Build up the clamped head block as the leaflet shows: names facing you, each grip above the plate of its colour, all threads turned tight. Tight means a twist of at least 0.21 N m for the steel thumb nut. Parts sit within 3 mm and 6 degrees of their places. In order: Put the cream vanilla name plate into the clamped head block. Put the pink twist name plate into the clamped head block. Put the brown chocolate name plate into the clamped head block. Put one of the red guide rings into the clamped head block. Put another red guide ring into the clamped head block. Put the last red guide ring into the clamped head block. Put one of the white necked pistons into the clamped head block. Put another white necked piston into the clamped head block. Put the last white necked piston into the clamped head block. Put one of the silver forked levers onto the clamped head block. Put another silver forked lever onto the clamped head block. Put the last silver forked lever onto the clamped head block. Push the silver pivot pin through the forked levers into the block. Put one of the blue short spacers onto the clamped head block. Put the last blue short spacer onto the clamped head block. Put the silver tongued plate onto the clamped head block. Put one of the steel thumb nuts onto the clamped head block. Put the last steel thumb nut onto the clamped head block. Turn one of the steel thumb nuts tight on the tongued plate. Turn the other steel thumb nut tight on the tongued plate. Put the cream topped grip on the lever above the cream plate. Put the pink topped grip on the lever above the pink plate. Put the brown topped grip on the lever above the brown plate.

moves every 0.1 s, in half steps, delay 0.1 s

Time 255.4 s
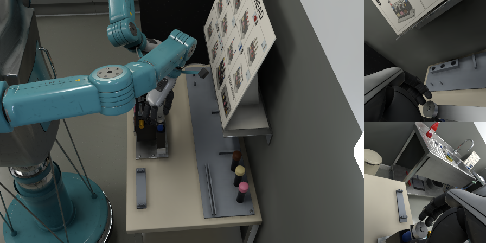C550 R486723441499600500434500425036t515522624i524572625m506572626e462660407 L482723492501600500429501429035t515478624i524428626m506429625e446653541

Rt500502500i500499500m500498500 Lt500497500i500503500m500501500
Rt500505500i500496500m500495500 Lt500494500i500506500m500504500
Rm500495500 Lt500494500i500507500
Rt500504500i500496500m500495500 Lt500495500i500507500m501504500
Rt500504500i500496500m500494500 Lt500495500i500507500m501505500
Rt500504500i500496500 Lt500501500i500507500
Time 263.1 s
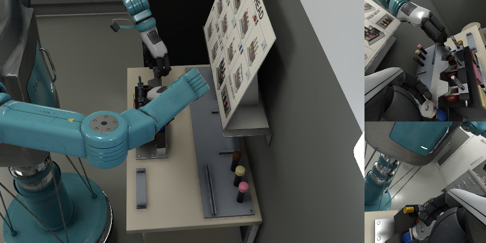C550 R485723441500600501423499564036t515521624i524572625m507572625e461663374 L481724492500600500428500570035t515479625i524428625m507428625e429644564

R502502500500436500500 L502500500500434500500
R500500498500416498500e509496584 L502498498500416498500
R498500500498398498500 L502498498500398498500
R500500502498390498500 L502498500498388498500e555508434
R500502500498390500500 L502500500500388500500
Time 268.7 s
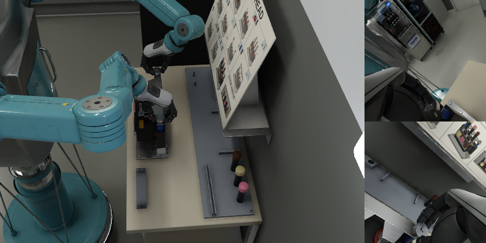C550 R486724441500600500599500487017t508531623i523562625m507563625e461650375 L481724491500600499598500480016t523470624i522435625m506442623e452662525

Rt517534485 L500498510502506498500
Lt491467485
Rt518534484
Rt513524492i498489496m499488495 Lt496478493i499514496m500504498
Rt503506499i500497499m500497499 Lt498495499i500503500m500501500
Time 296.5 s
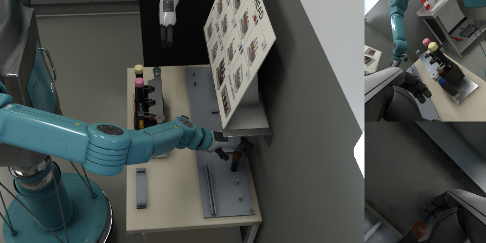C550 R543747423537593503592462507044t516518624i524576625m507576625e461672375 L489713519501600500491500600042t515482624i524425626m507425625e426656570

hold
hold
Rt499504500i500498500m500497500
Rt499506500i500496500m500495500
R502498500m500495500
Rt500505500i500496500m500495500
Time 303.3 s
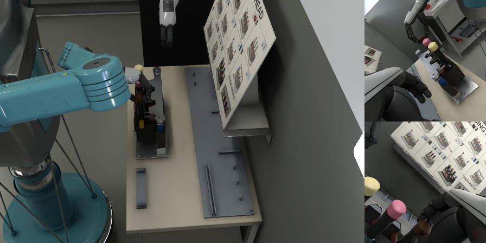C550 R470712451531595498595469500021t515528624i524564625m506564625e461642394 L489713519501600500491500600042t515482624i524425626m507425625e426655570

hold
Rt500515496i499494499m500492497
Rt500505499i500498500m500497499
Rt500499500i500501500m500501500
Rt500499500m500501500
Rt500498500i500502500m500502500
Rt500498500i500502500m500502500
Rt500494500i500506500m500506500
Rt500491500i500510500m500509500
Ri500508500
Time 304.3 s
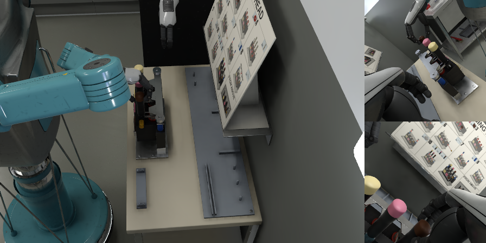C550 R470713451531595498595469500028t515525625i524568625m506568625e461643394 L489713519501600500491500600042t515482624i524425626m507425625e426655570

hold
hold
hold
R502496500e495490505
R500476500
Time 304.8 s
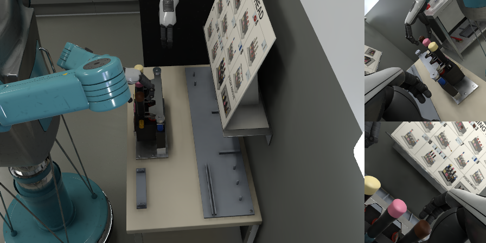C550 R470713451531595498595469500044t515517625i524576625m506576625e461643394 L489713519501600500491500600042t515482624i524425626m507425625e426655570

R501456496500496502500
R504452474499480508500
R508458451496462512500
R511470433496450515500
R512482427495444519500e431496323
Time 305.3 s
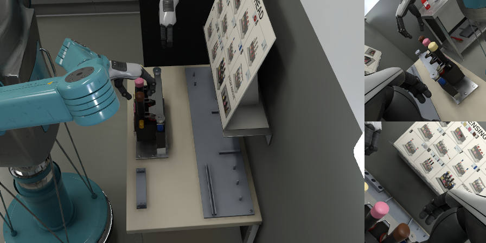C550 R471703446526597501596474514044t515517625i524576625m506576625e457635379 L489713519501600500491500600042t515482624i524425626m507425625e426656570

R512488427495442519500e414506337
R509490429493442517500
R511490431491444517500
R512490437492446515500
R510490447492454513500
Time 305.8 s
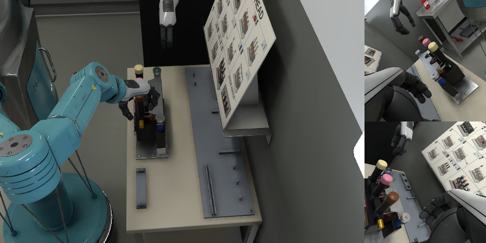C550 R473700425506600503576493565044t515517625i524576625m506576625e436636340 L489713519501600500491500600042t515482624i524425626m507425625e426655570

R507492455493462509500
R504496472495474505500
R502498490
hold
hold
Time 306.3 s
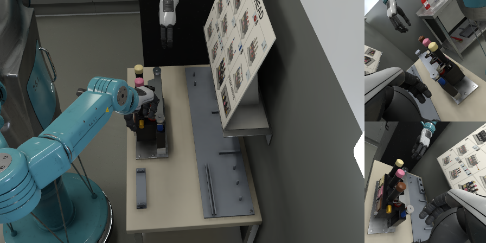C550 R475698417500600500558500581044t515517625i524576625m506576625e429639333 L489713519501600500491500600042t515482624i524425626m507425625e426655570

hold
hold
hold
hold
hold
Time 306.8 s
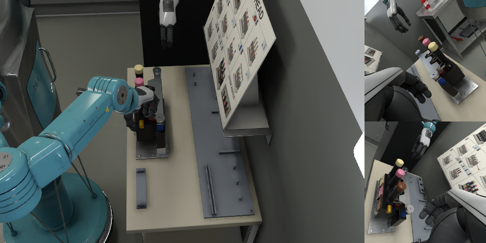C550 R475698417500600500558500581044t515517625i524576625m506576625e429639333 L489713519501600500491500600042t515482624i524425626m507425625e426655570

hold
hold
hold
hold
hold
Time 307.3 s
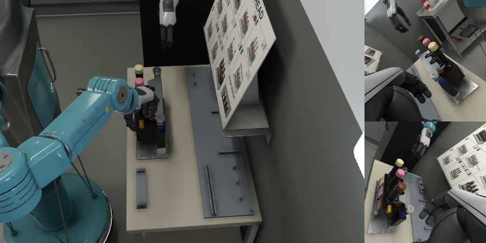C550 R475698417500600500558500581044t515517625i524576625m506576625e429639333 L489713519501600500491500600042t515482624i524425626m507425625e426655570

done
